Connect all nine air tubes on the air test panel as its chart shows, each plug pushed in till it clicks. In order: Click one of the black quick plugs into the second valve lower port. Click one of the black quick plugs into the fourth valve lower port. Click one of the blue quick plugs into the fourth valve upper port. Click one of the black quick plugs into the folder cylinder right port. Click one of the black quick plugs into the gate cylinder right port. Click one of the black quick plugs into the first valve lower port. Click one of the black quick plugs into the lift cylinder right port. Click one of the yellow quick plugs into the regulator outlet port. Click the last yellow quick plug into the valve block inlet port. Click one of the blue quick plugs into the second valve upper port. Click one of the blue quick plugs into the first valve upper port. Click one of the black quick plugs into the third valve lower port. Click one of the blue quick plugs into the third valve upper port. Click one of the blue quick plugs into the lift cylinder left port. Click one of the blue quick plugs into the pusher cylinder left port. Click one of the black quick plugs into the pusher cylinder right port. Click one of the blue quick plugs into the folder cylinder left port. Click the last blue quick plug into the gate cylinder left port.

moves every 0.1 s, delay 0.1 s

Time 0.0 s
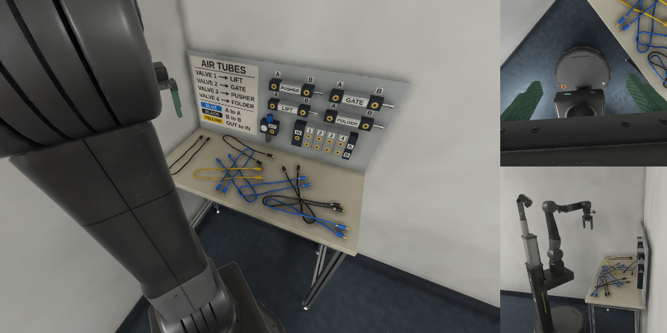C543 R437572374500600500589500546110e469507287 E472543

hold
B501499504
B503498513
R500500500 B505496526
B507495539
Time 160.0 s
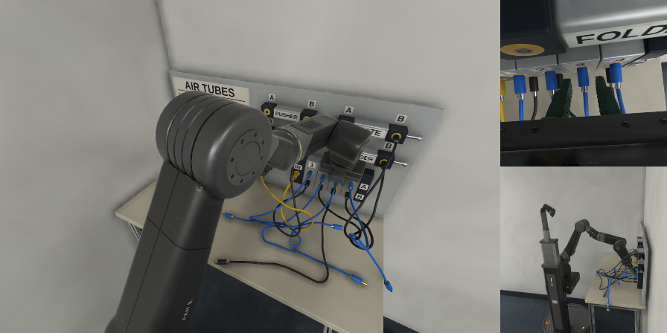C537 R567612385522589540587501450031e486529307 E437537

R486473468492523505500
R489486473494527505500
R492497478495529506500
R493500481496529506500
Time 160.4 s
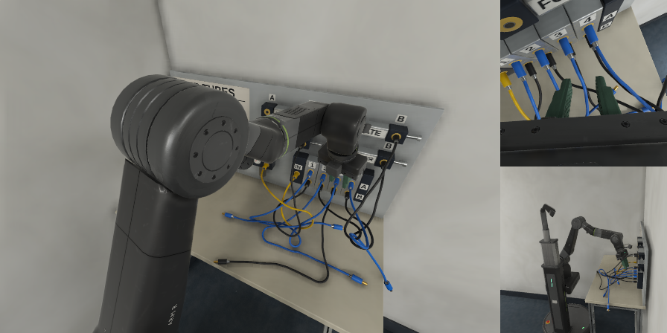C537 R562604373526594522564500423031e480524302 E437537

R493501481496529505500
R492501481497528505500
R492505482498527505500
R492510483499526505500
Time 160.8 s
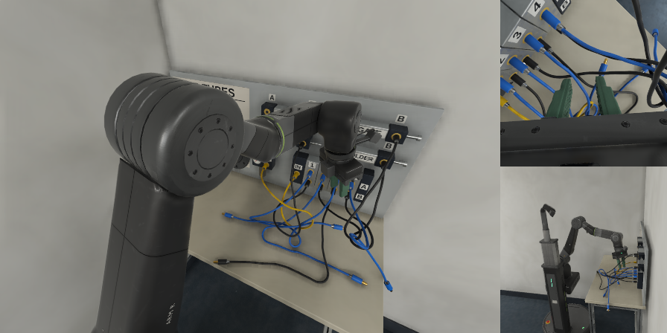C537 R560604365524597507527500404031e479523302 E437537

R493517486499522504500
R495521489499517502500
R496518493500511500500
R497508497
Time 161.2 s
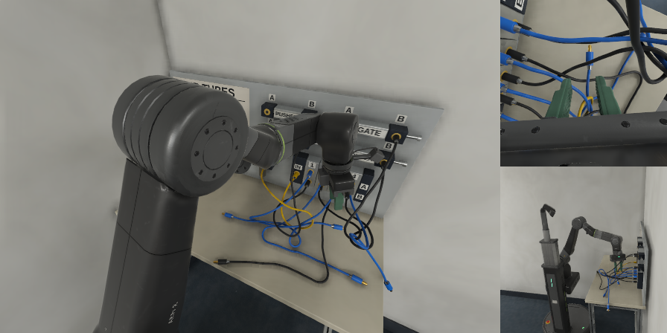C537 R558612360520598499497500400031e480524303 E437537

hold
R499499500500500500500
hold
R499502499502501499495
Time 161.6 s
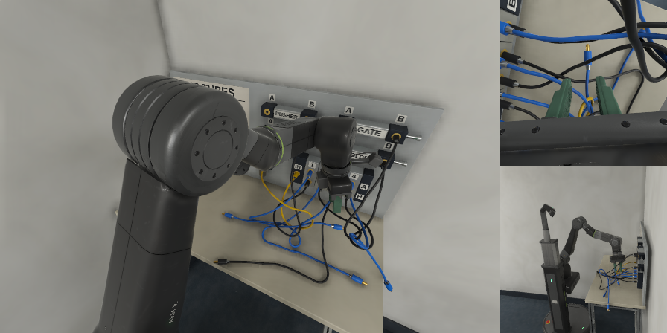C537 R557613359521598499495500400031e480524303 E437537

R499505496505502497500
R500509493509504495500
R502513491512506494500
R502518491513506493500
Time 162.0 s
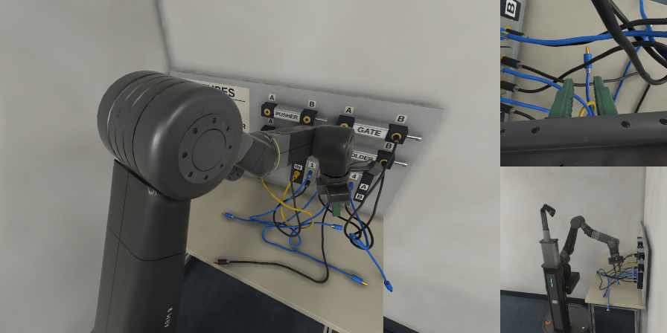C537 R558617358526596507490510401026e478522300 E437537

R500521494511506493500
R497524499508504495500
R495526504
R499524505
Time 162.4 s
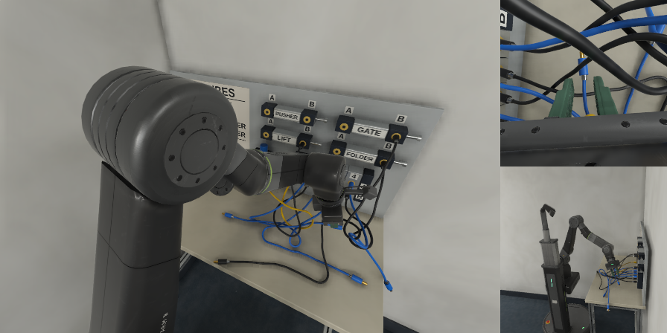C537 R558626356534592518485525404026e477521297 E437537

R507519504
R512513501
R513508499
R509503499
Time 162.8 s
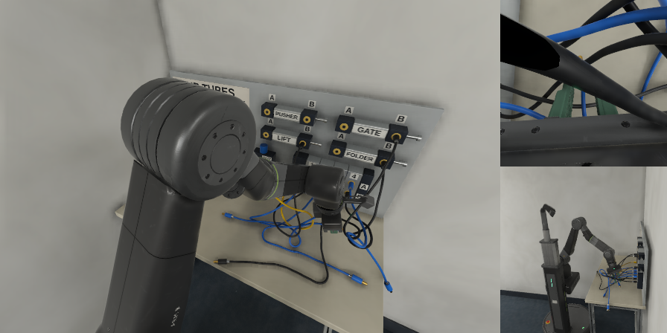C537 R561634358534592518485525404026e482524302 E437537

R504500499
R500499499
hold
hold
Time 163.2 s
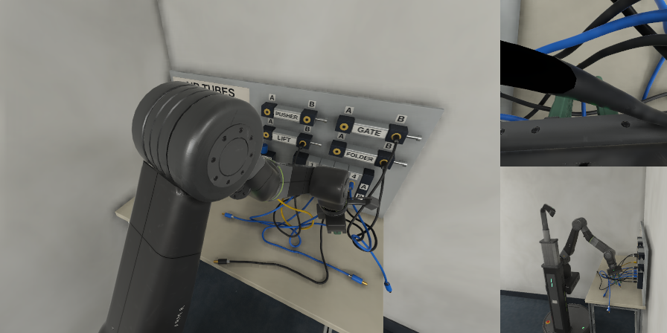C537 R563635357534592518485525404026e484526303 E437537

R499501501503500501500
R499503502505500503500
R499505503506499505500
R499505503507498505500
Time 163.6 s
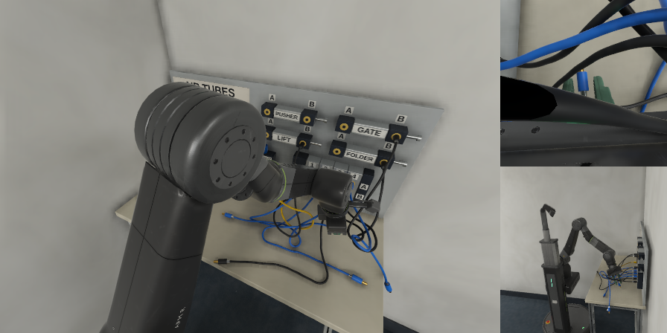C537 R563636358531592523484529405026e484526302 E437537

R499504502506498504500
R499503502505499503500
R499502502503499502500
hold
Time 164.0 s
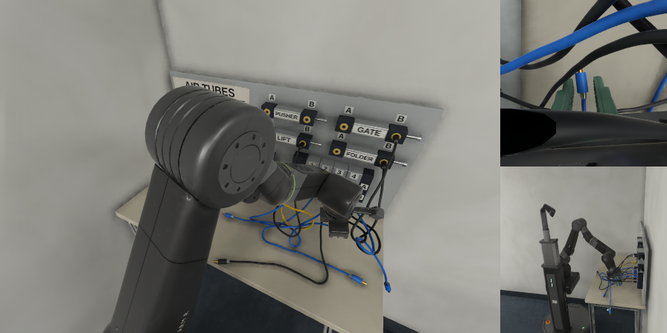C537 R563638359526591531485536408026e487526302 E437537

hold
hold
hold
R499500500
